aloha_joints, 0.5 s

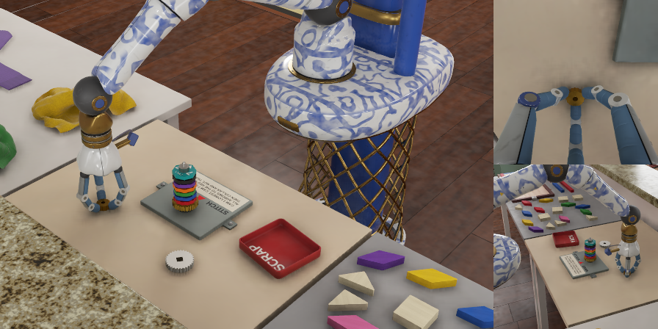R joints 10 62 -6 70 7 48 -77, 629 -129 15, 1 0 -100, 50 87 1, 24, tips 0 -21 146, 16 10 146, -17 10 146. Torso joints 489. Base. Camera 1387 925 980, -62 -54 -56, -66 75 2
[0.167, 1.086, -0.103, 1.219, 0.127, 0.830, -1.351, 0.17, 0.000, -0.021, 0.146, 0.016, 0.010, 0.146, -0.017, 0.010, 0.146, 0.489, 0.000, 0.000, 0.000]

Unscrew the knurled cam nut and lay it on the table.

[0.166, 1.085, -0.103, 1.219, 0.127, 0.831, -1.351, 0.26, 0.000, -0.027, 0.146, 0.023, 0.014, 0.146, -0.023, 0.013, 0.146, 0.489, 0.000, 0.000, 0.000]
